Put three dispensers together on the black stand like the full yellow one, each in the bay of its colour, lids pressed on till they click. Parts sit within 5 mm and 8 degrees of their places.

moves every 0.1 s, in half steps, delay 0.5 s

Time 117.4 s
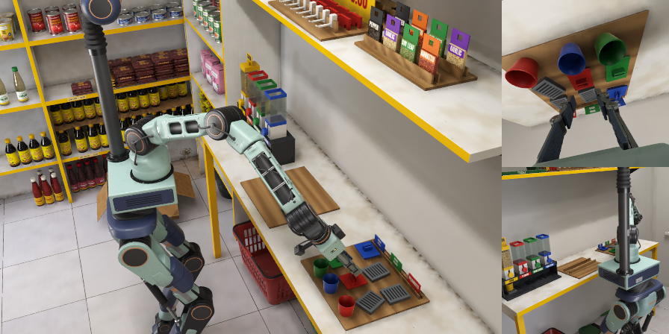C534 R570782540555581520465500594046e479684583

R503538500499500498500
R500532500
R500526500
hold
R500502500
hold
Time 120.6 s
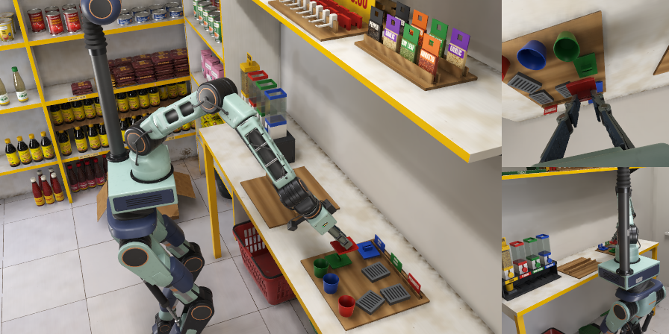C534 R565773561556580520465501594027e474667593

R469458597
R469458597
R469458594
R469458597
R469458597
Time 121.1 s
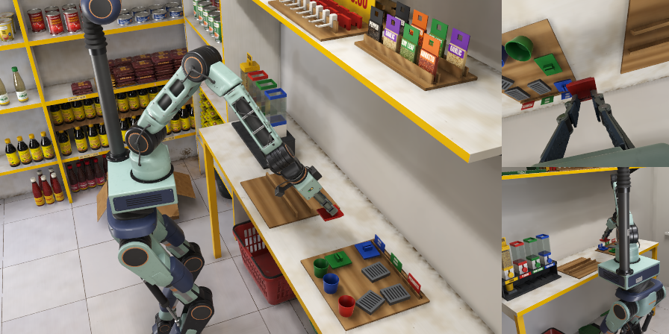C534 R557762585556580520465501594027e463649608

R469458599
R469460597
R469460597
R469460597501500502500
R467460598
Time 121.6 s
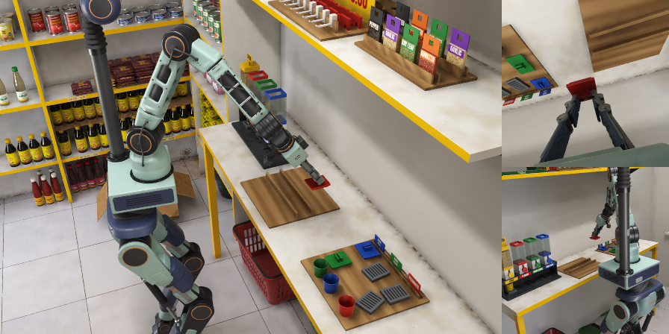C534 R548750614556580521465500594027e448638621

R469460597
R470458595
R469458597
R469458597
R469458597498500501500
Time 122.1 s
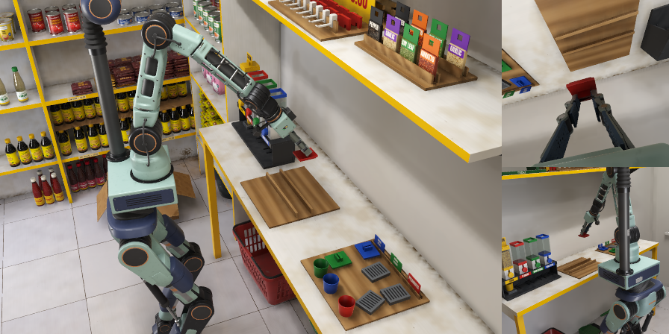C534 R540739641556580521465500594027e431631630

R470456598
R469458597
R469460597
R469462599
R469468599
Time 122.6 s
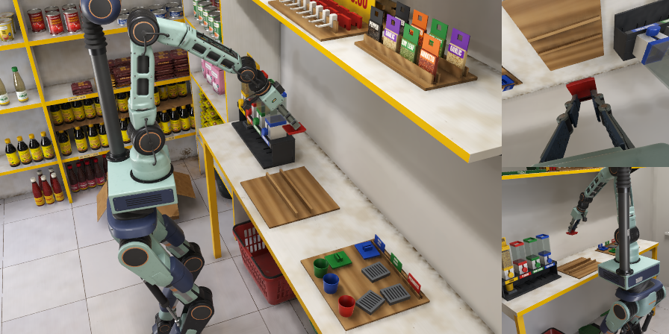C534 R532729665556580521465500594027e419629632

R467474601
R466480602
R467486604
R467492604
R465494605
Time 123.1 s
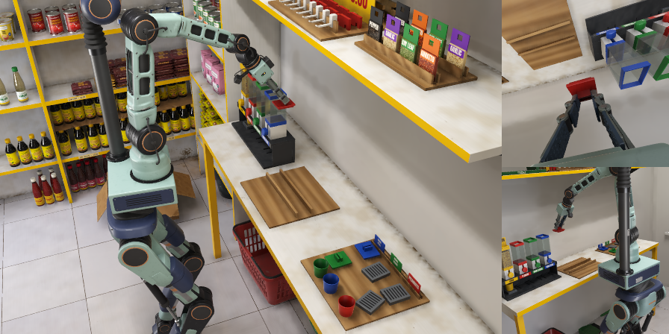C534 R524717691555581520465501593027e416629633

R465496605
R465498605
R467500606
R467502606
R466504602
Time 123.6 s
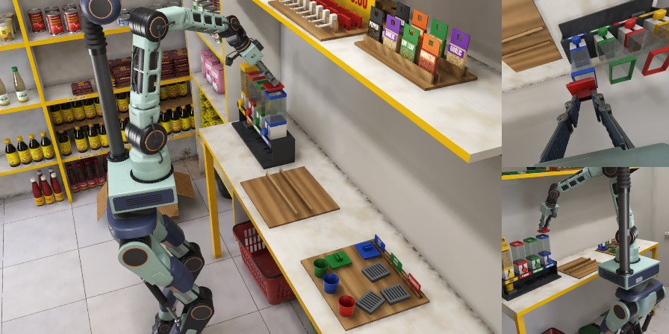C534 R514712722555581520465500594027e422631642

R466506599e507530570
R473512580
R481518555
R493512526
R498504507
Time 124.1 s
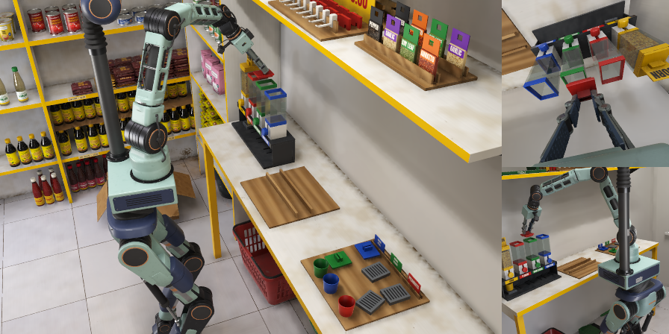C534 R505712751554581520465500594027e429636658

hold
hold
R500508500502500499500
R498516501
R498518501
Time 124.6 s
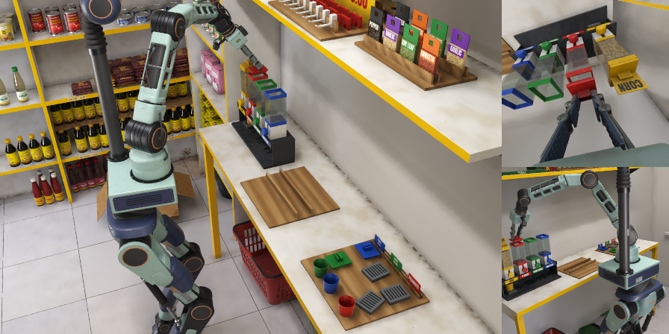C534 R500715767555581521465500594027e431642671

R500516500
R500514500
R500518500
R500538500497498503500
R499560498492498506500
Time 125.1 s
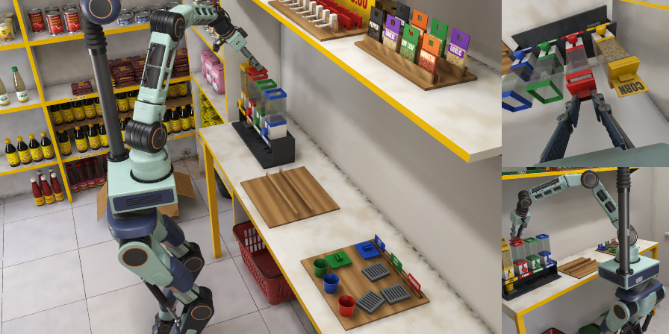C534 R500717767555581522464499593027e430642671

R499564498491500508500
R497566500
hold
hold
R500544500494500508500
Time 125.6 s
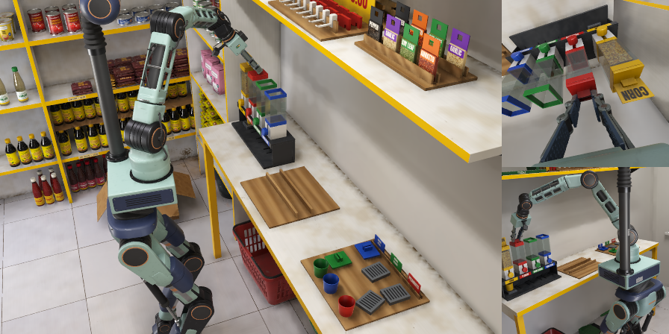C534 R500720767556580522464499593027e431643672

R500526500497500505500
R500512500498500504500
R500500500500500503500
R500494500
R500492500
hold
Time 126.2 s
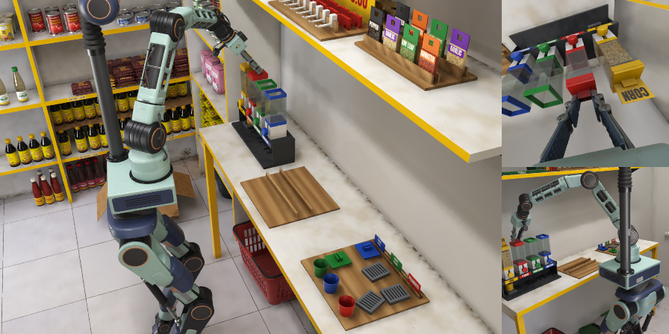C534 R500720767556580522464499593027e431643673

hold
hold
hold
R499498498
R497498500
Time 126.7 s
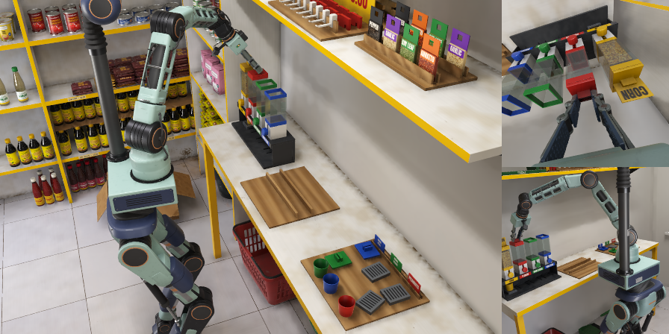C534 R500720767555580522464499593027e431642672

R497498500
hold
hold
R500504500
R500508500500500500512
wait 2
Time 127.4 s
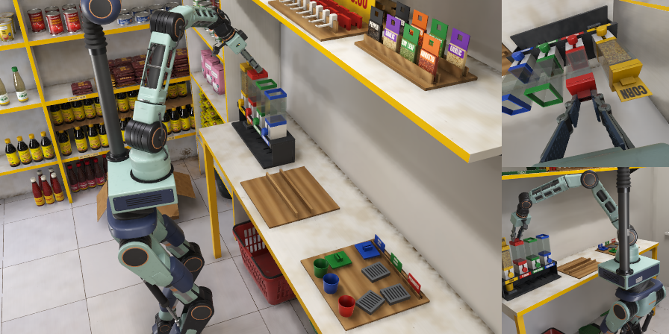C534 R500719767555580522464499593027e430642671

hold
R499498498
R486482493
R476466487
R486464468
R509478445498500501507
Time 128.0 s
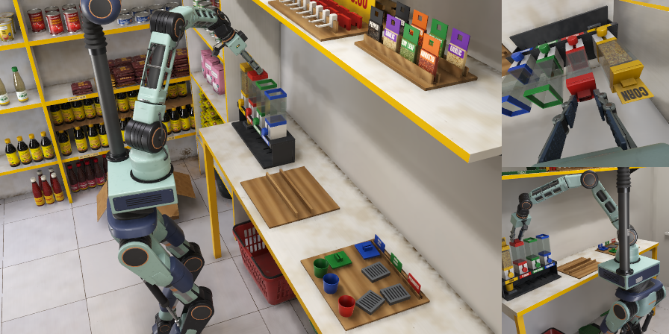C534 R500720767555580522464499593039e430642672

R534492422
R543498409500500503500
R548502402
R551504402
R551508402497500503500
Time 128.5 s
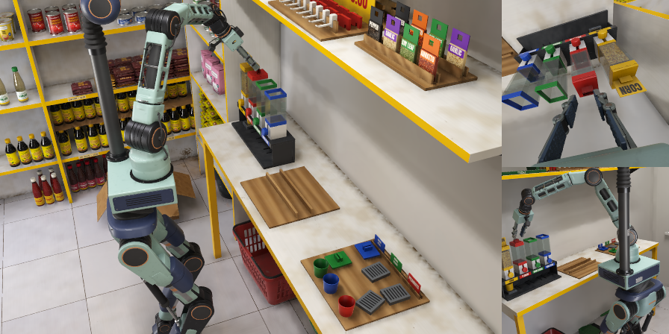C534 R497714761555580522464499593039e428639667

R550508401
R550510401
R550512401500502503500
R547518403
R547522400497500503500
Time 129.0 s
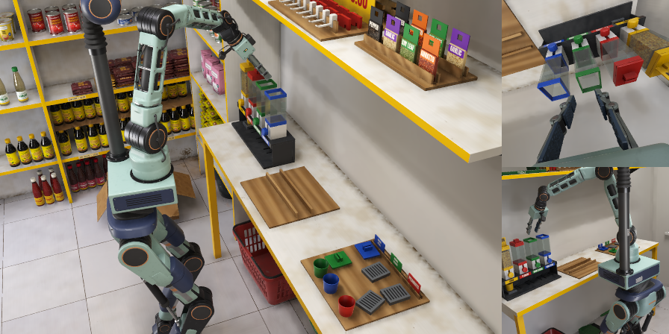C534 R509714736554581522464499593046e425633651

R544528403497500503500
R544532406
R542536404498500501500
R540538404498500501500
R538542405500500503500
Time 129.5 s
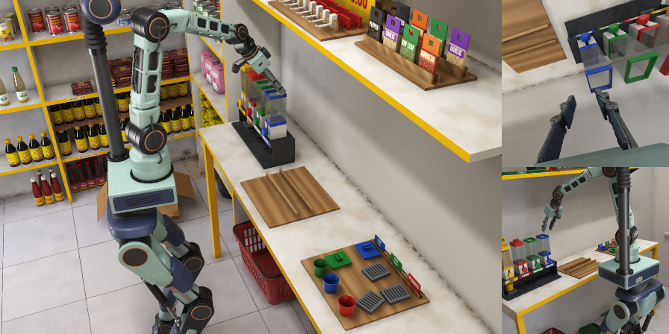C534 R522718709553582521464499593046e423630641

R537544407
R535546402497500503500
R535542405
R534544404498500501500
R533544402498500501500
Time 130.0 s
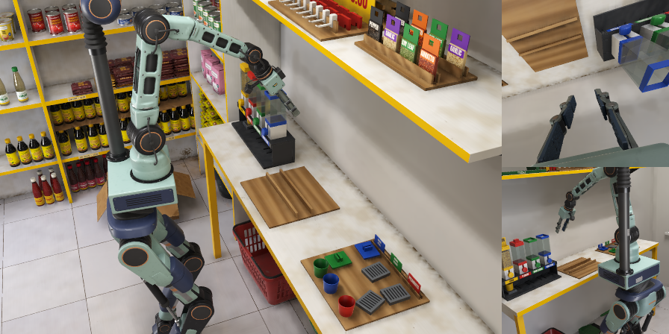C534 R532726686551583521464499593046e425630637

R530544402
R530544402498500501500
R528542403498500501500
R528542403498500501500
R525542403498500501500
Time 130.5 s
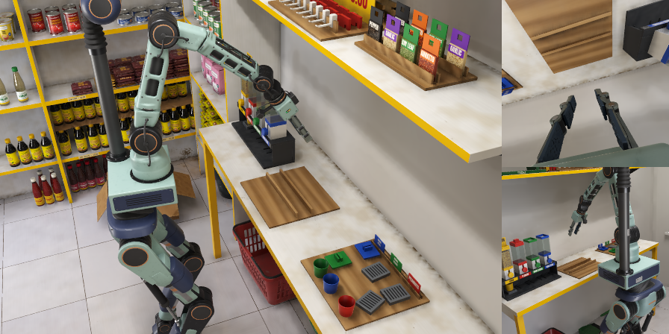C534 R542738660550584520464499593046e434632633

R525544403498500501500
R525544403
R524544401498500501500
R523544400
R521544401498502501500
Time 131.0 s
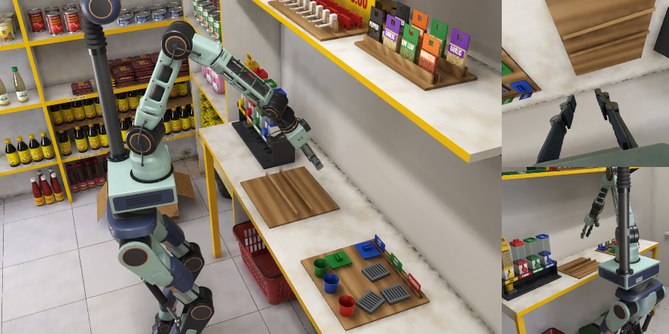C534 R550751630548586519464499593046e446637623

R520544402
R521544401498500501500
R520544400498500501500
R519544401498500501500
R516544403
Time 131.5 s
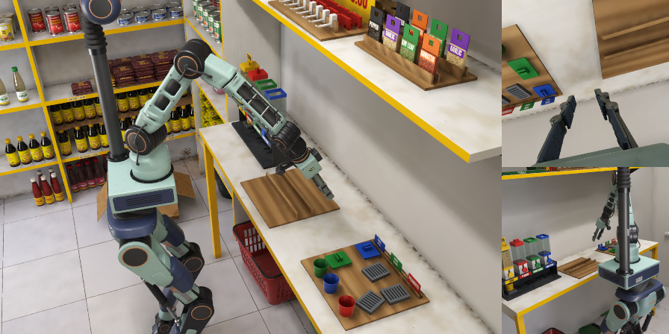C534 R556761606547586518464500593046e457645608

R514546408498502501500
R509548430
R508544457
R505524481497500500500
hold
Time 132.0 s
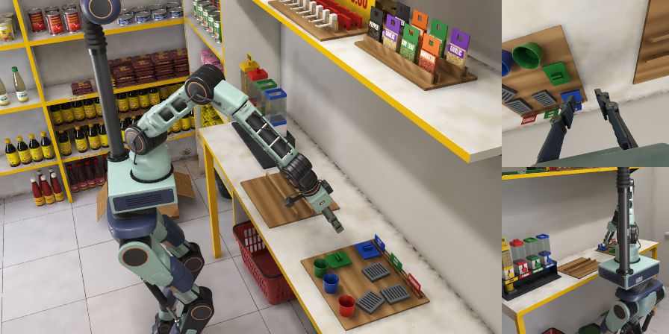C534 R562775576545588518464500593046e466658593

hold
hold
R497520500
R496538498500502500500
R497542500
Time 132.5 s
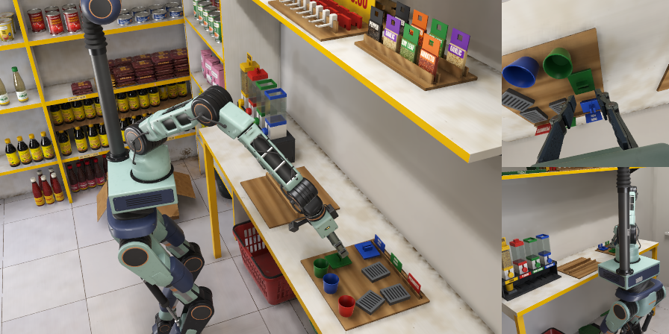C534 R564785562544588517464500593046e470671584

R500532500
R500518500
hold
hold
R499500498500500500473
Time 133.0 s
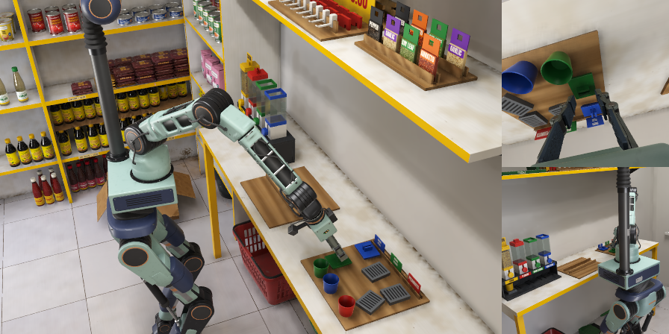C534 R563789562544588516465500594046e471672583

hold
R500500500
hold
hold
hold
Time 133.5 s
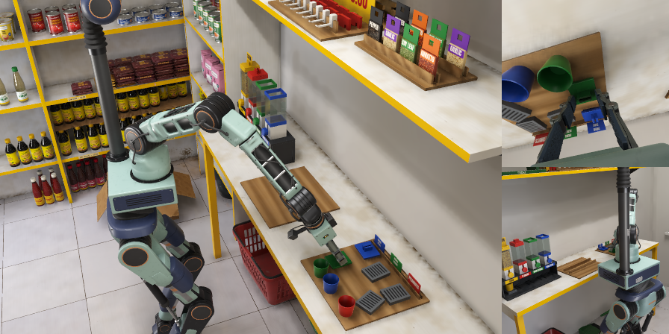C534 R563793562544588516465500594046e472675581

R500498500
R500488500
R500476500
R500468500
R500466500
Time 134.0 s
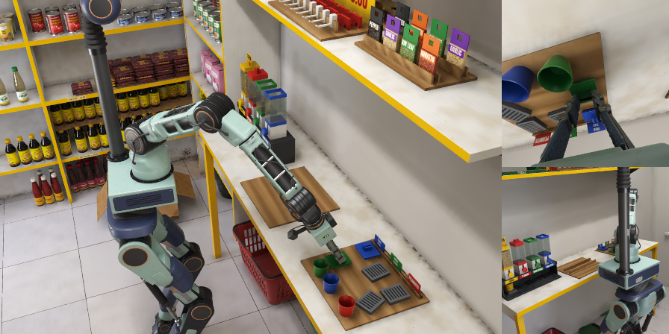C534 R563793562544588516465500594027e472675581

R500478500
hold
hold
hold
hold
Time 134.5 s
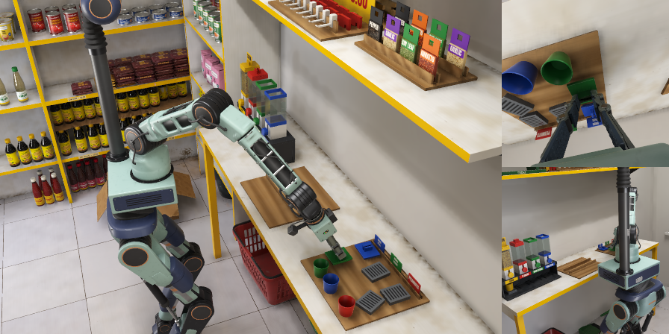C534 R563787562544588516465500594027e471672582

R497478515
R494458536e490460532
R489448561e485448547
R487450581e480444554
R483452592
R482452594
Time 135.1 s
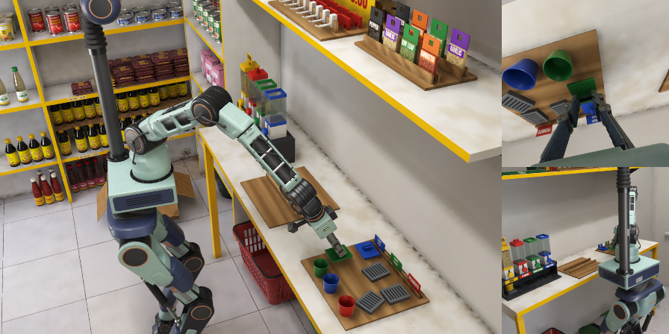C534 R563786562544588516465500594027e470671583

R480454595
R481454592
R479454593
R479454593
R476454593
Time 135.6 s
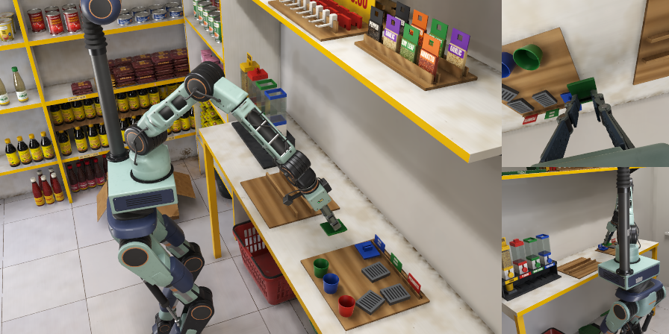C534 R560772582545588516465501594027e465657595

R475454592
R475452592
R475454592
R473454593
R472454591
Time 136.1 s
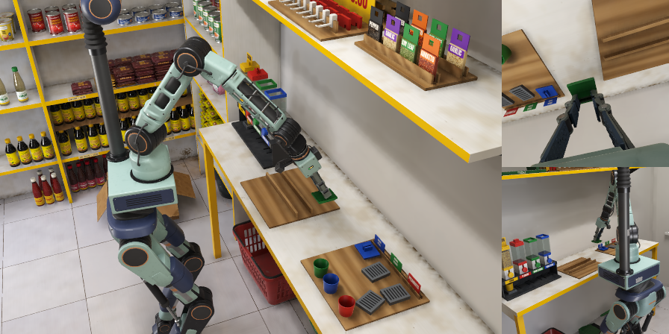C534 R555761605545588516465501594027e457645611

R469454591
R469456591
R469456591
R469454591
R468452589
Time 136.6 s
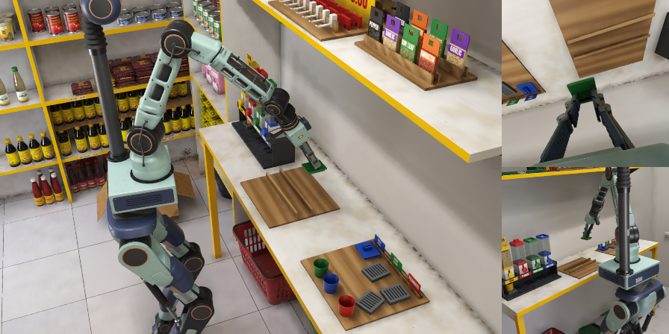C534 R547747633545588516465500594027e445636624

R465452589
R465452589
R464452588
R464452588
R464454588
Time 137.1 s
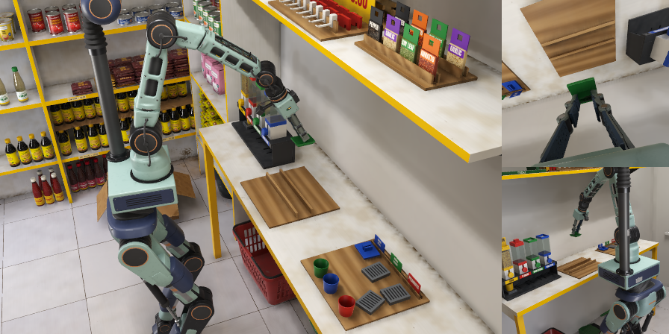C534 R539734658545588516465500594027e433632632

R461460590
R457468591
R455474593
R453482594
R456488597
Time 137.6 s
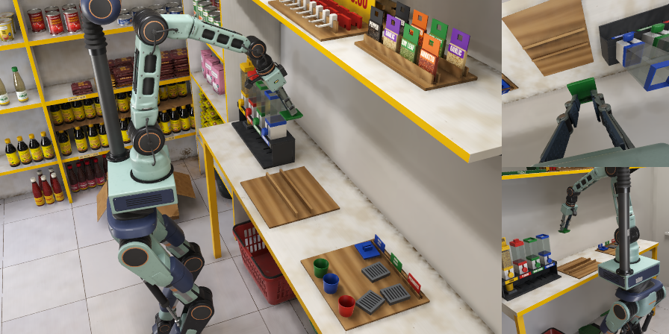C534 R531722679544588517465500594027e424630635

R460492599
R466496599
R471496603
R478498605
R483504598
